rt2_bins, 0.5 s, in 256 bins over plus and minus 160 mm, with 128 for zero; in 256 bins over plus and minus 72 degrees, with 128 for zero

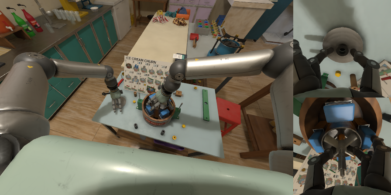R 479 -25 174, 16 15 -98, -62 79 2, 23, tips 0 -23 145, 23 78 145, 0 18 146, -23 80 145. L 527 308 30, -4 0 -100, 97 25 -4, 43, tips 0 31 145, 23 -103 129, 0 -30 147, -23 -101 130. Base. Camera 126 11 735, 55 8 -83, 14 -99 0

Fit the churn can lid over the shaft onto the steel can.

0 128 129 127 128 128 128 206 128 119 131 128 128 128 128 141 133 128 128 128 128 128 127 128 128 128 198 128 123 128 128 128 128 128 134 128 128 128 128 128 128 128
